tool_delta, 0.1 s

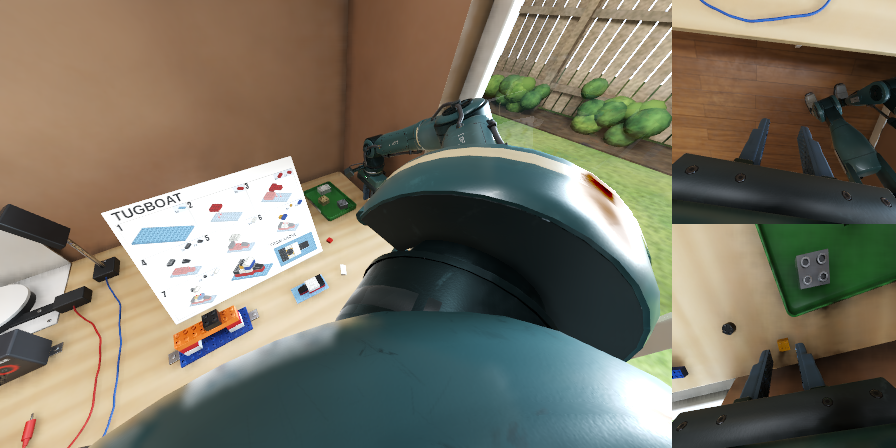R 123 537 638, 1 100 0, -48 1 88, 31. L -389 490 -175, 1 100 1, 91 -2 41, 38. Base. Head -55 46. Camera 1358, 0 72 69, 100 0 0

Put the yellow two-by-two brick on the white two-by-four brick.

R501500511500500501500 B500500500
